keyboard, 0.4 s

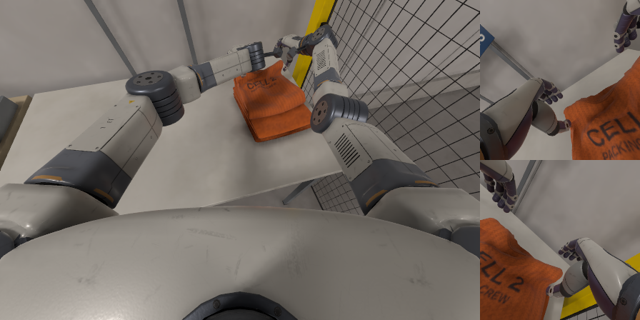R 185 442 737, -18 93 33, -45 -37 81, 76, tips 15 1 124, 21 92 126, 4 92 125, -13 93 122, -28 94 107. L 3 442 678, -11 93 36, 28 38 -88, 50, tips 15 -14 124, 21 -79 125, 4 -79 125, -12 -80 122, -28 -82 109. Base. Head 0 63. Camera 1409, 0 89 45, 100 0 0

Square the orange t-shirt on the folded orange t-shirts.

R> d6 r14 s13 k3 l2 L> d3 r14 s15 k3 l1 x1
